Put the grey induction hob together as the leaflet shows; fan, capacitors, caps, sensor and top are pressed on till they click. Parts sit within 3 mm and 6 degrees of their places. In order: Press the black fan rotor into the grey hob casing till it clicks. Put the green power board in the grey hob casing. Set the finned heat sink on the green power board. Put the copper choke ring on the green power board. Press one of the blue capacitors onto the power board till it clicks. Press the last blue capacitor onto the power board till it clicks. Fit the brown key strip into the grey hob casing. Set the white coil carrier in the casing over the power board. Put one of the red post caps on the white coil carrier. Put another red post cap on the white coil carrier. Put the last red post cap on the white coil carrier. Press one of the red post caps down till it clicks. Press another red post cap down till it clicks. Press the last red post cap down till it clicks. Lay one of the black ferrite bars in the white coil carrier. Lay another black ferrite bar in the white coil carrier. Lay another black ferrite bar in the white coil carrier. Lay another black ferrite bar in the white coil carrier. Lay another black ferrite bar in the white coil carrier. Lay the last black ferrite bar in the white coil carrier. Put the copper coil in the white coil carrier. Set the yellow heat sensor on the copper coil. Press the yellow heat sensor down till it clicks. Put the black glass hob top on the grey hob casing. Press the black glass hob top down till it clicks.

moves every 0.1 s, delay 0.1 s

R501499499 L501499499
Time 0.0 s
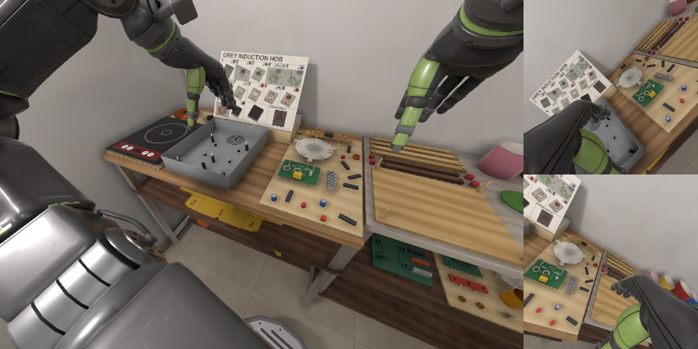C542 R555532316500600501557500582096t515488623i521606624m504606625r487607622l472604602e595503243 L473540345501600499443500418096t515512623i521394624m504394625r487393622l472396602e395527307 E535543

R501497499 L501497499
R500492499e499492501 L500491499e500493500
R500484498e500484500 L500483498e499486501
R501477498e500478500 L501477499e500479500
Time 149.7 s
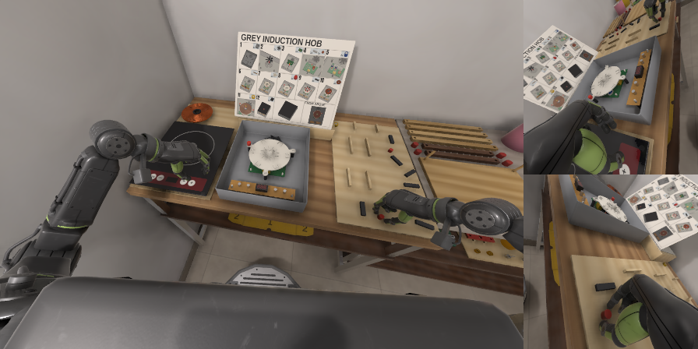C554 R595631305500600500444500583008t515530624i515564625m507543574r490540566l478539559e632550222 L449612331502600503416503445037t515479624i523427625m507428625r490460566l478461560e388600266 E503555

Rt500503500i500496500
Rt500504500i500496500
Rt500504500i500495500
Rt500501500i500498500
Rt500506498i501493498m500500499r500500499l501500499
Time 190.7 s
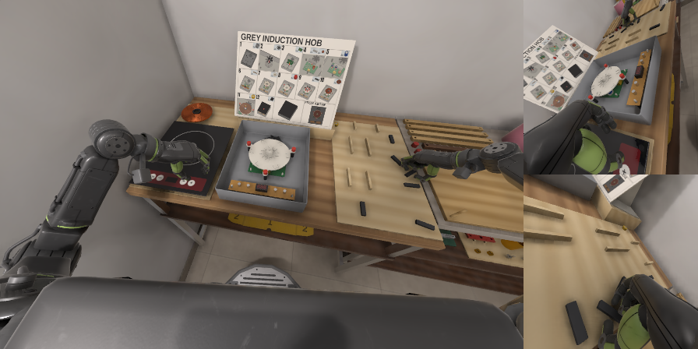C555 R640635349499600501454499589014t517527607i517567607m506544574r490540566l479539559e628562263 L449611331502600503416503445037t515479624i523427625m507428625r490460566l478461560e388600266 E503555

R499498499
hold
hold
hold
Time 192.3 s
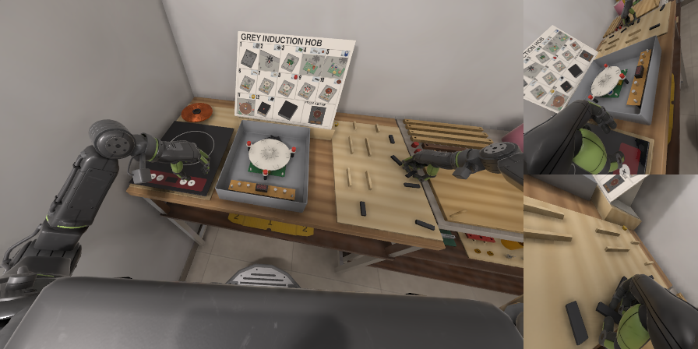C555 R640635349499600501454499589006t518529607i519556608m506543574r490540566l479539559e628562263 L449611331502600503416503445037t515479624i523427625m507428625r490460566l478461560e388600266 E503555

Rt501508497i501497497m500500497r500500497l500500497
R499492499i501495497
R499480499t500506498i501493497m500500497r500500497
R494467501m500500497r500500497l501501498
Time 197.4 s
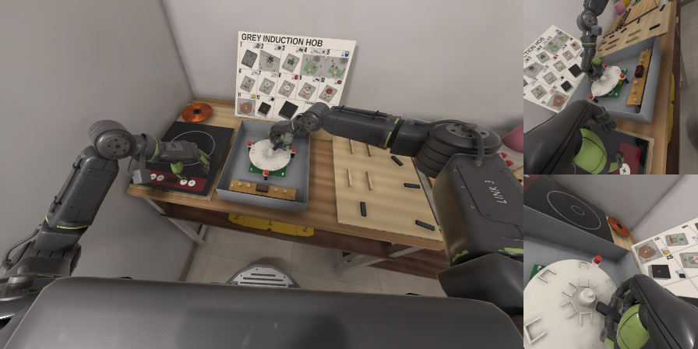C555 R516626376496600504428495569003t518533606i519558608m506545563r490543556l478542551e589560307 L449612331502600503416503445037t515479624i523427625m507428625r490460566l478461560e389600265 E503555

R501499499
hold
hold
hold
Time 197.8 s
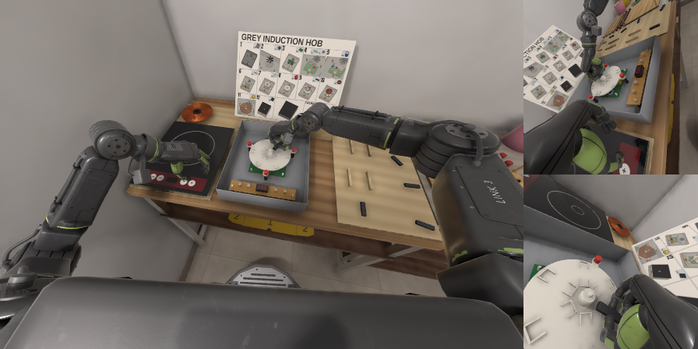C555 R516626376496600504428495569003t518533606i519558608m506545563r490543556l478542551e588561307 L449612331502600503416503445037t515479624i523427625m507428625r490460566l478461560e389600265 E503555

hold
hold
R501500499502501499500
R500501500503501498500
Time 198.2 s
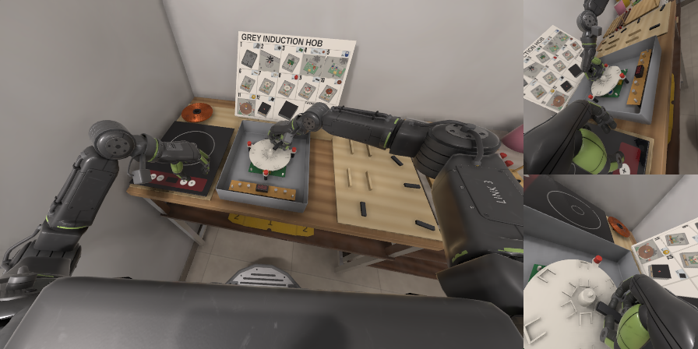C555 R516626376497600505428495569003t518533606i519558608m506545563r490543556l478542551e588560307 L449612331502600503416503445037t515479624i523427625m507428625r490460566l478461560e388600265 E503555

R500500499502500498500
R499499499501500499500
R499499498
hold
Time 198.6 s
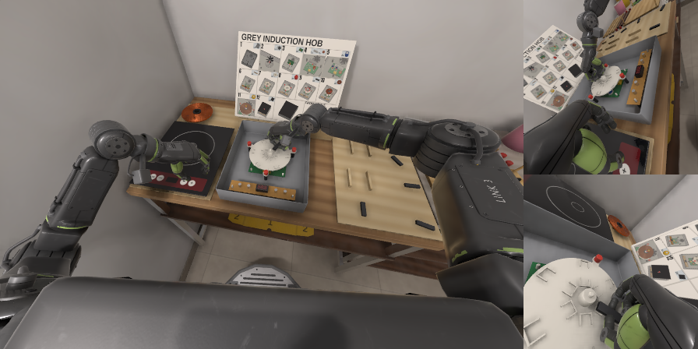C555 R515626376499600507428495569003t518533606i519558608m506545563r490543556l478542551e588560307 L449612331502600503416503445037t515479624i523427625m507428625r490460566l478461560e389600265 E503555

R501499497
hold
R502499498
R502499498
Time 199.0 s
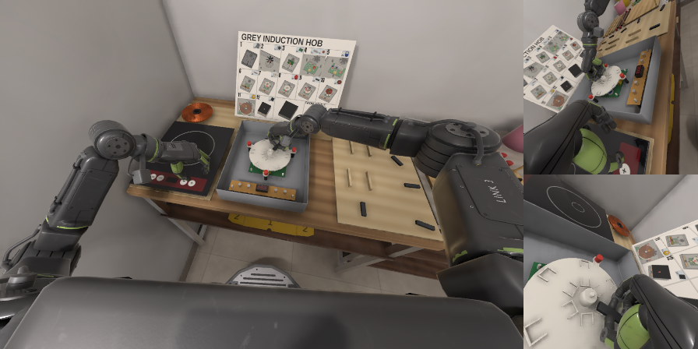C555 R515626375499600507428495569003t518533606i519558608m506545563r490543556l478542551e588560307 L449612331502600503416503445037t515479624i523427625m507428625r490460566l478461560e388600265 E503555

R502499499
R502499500
R501499500
R500499500
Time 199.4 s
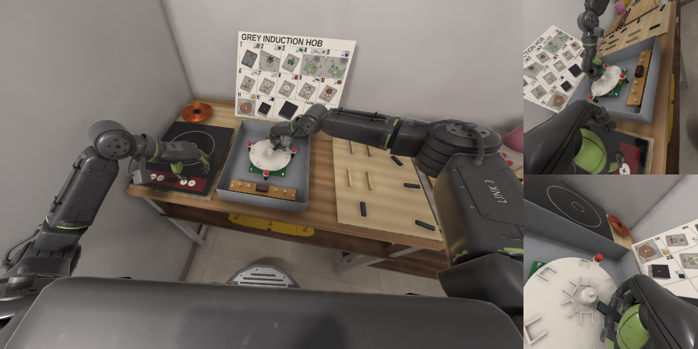C555 R516626376499600507428495569003t518533606i519558608m506545563r490543556l478542551e589560307 L449612331502600503416503445037t515479624i523427625m507428625r490460566l478461560e389600265 E503555

hold
R500499498
hold
hold
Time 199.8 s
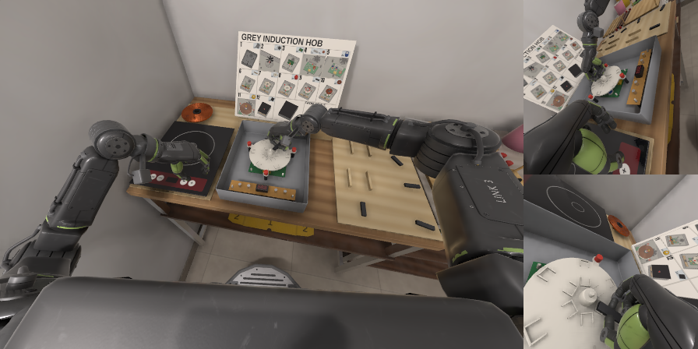C555 R515626376499600507428495569003t518533606i519558608m506545563r490543556l478542551e588560307 L449612331502600503416503445037t515479624i523427625m507428625r490460566l478461560e389600265 E503555

hold
Rt500502499i500496499
Rt499500500i500499500
Rt500498500i500502500
Rt500495501i500504500
Rt500493500i499508499m500499503r500499502l500499501
Rt500494500i499507499m500499506r501497503l501498505
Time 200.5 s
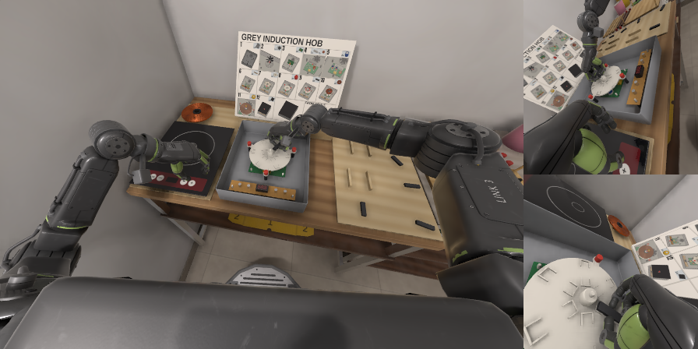C555 R516626376499600507428495569007t518530607i519561608m506545563r490543556l478542551e588560307 L449612331502600503416503445037t515479624i523427625m507428625r490460566l478461560e389600265 E503555

Rt500495500m500500507r500498506l500498503
Rt500497500i499501500m500500506r500499504l501498505
Rm500500506r500500503l501499504
R500498499r500500502l501499504
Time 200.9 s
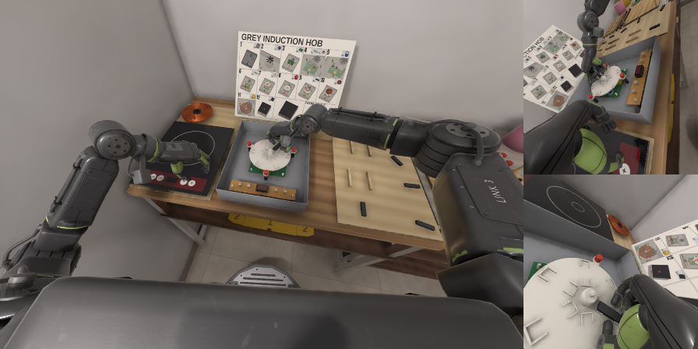C555 R516626376499600507428495569015t517525606i518566608m506544570r490540561l478539556e588560307 L449612331502600503416503445037t515479624i523427625m507428625r490460566l478461560e389600265 E503555

R501492499r500500502l500500502
R502482499500501500500t500501500m500500501r500500502l500500502
R511474495500503500500t500503500r500500502
R527471490500506500500r500500502
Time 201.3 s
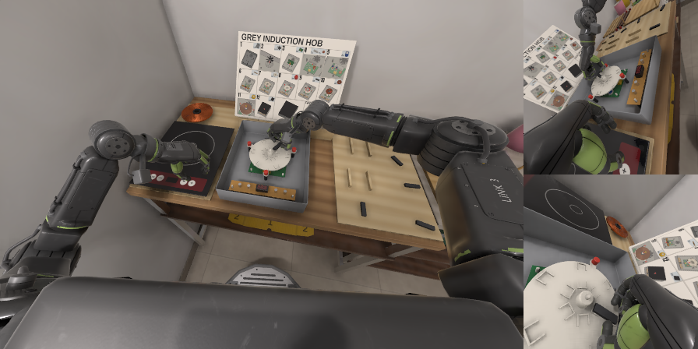C555 R516622375499600506429495570015t518525606i517566608m506543574r490540564l478539559e589558306 L449612331502600503416503445037t515479624i523427625m507428625r490460566l478461560e389600265 E503555

R542475485499508500500r500500502e534483481
R550483482499509500500e538487475
R553491482499510500500t500501500e538492471
R554497481499511500500e535495470
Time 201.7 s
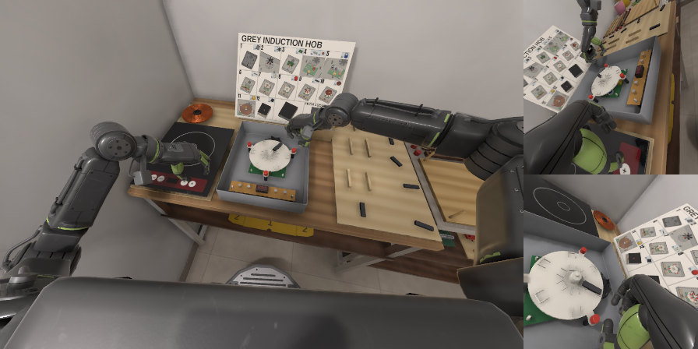C555 R534614369500600506438495578012t518527606i517566608m506543574r490540566l479539560e603552299 L449612331502600503416503445037t515479624i523427625m507428625r490460566l478461560e388600265 E503555

R553496481499511500500
R552497481499512500500
R553498481499512500500
R553499481499512500500
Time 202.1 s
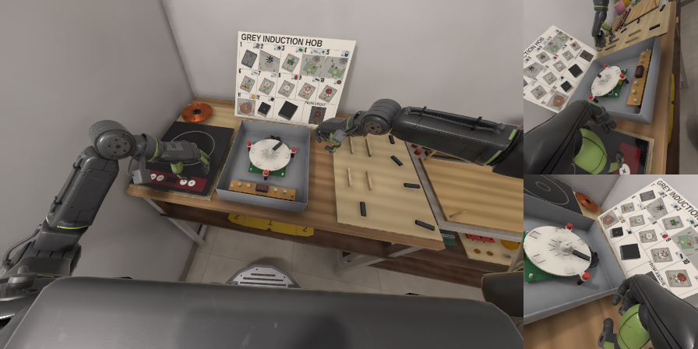C555 R557612361501600505453496588012t518528606i517566608m506543574r490540566l479539560e617550284 L449612331502600503416503445037t515479624i523427625m507428625r490460566l478461560e388600266 E503555

R553499481499513500500
R553500481499513500500e519498464
R553500481499513500500e516498464
R553498481499513500500e514499464
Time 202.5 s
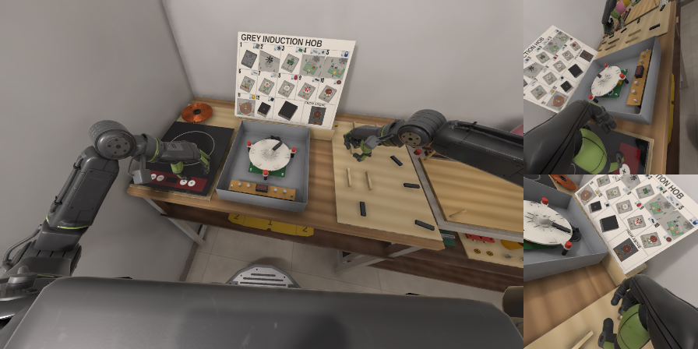C555 R583612353501600504473497596012t518528606i517566608m506543574r490540566l479539560e629550264 L449612331502600503416503445037t515479624i523427625m507428625r490460566l478461560e388600266 E503555

R553499481499513500500e511500465
R553499481499512500500
R553500481499512500500
R553502480499512500500
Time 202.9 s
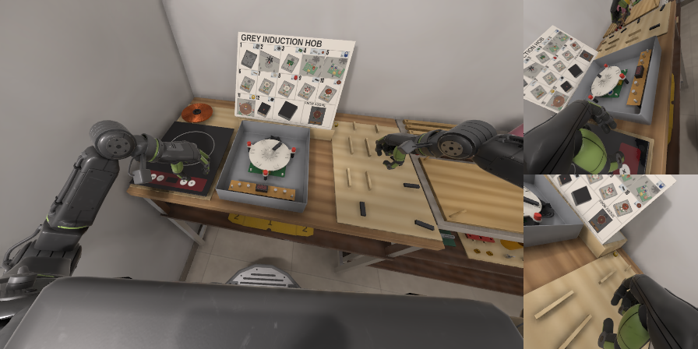C555 R603612346501600502489498599012t518528606i517566608m506543574r490540566l479539560e632551252 L449612331502600503416503445037t515479624i523427625m507428625r490460566l478461560e388600266 E503555

R552506480499511501500
R551510481499511500500
R546519483499510500500
R538529486500509500500
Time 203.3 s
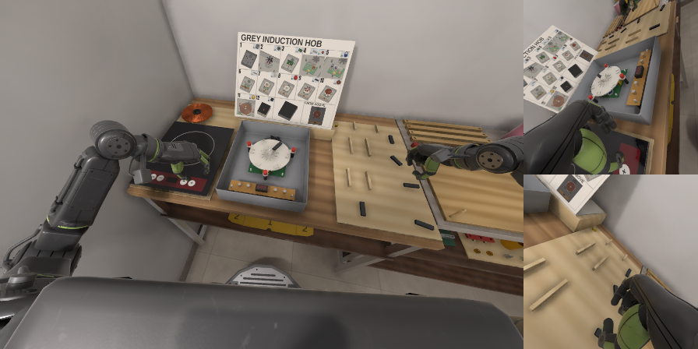C555 R628618337500600501508499600012t518528606i517566608m506543574r490540566l479539560e633551239 L449612331502600503416503445037t515479624i523427625m507428625r490460566l478461560e388600266 E503555

R527534489500507500500
R513531493500504500500
R503520498500502499500
R499509499500501499500
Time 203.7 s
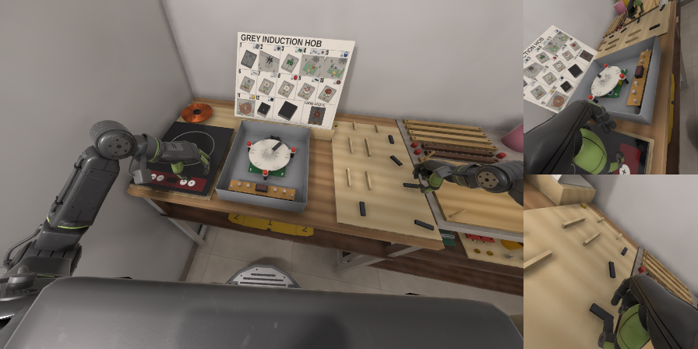C555 R635630334499600500515500599012t518528606i517566608m506543574r490540566l479539560e633552239 L449612331502600503416503445037t515479624i523427625m507428625r490460566l478461560e388600266 E503555

hold
hold
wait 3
R498497500
hold
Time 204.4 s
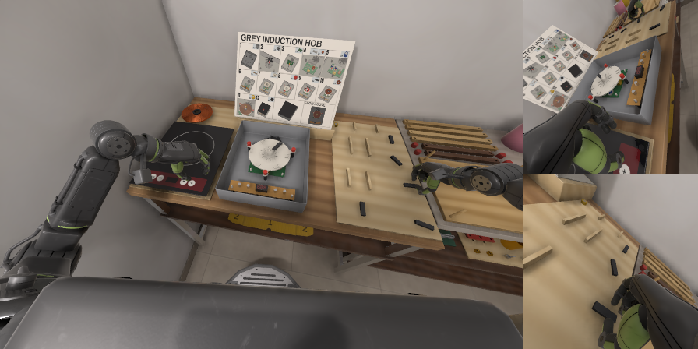C555 R635632334500600501515499599012t518528606i517566608m506543574r490540566l479539560e633553240 L449612331502600503416503445037t515479624i523427625m507428625r490460566l478461560e388600266 E503555

R498498499
hold
hold
Rt500498500i500501500
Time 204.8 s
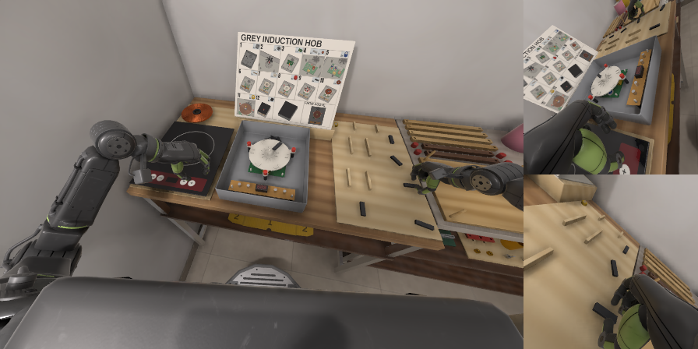C555 R635631334500600501515499599012t518528606i517566608m506543574r490540566l479539560e633553240 L449612331502600503416503445037t515479624i523427625m507428625r490460566l478461560e388600266 E503555

R500501500
R500503500501501500500
R500504500
R499503499
R499503499
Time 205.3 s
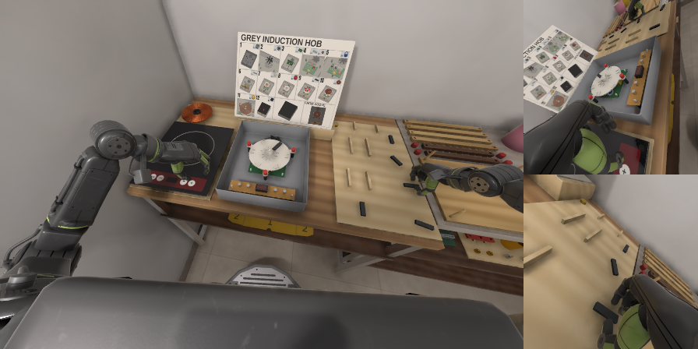C555 R635633335500600501516499599014t517526606i517567608m506543574r490540566l479539560e633553241 L449612331502600503416503445037t515479624i523427625m507428625r490460566l478461560e388600266 E503555

R499503499
R499503499
R499502499
R499502499
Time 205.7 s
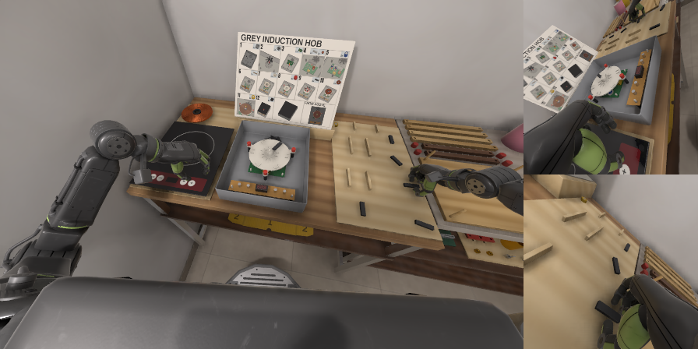C555 R635635335500600501516499599014t517526606i517567608m506543574r490540566l479539560e633553242 L449612331502600503416503445037t515479624i523427625m507428625r490460566l478461560e388600266 E503555

R499502499
R499501499
R500501499
R499498499
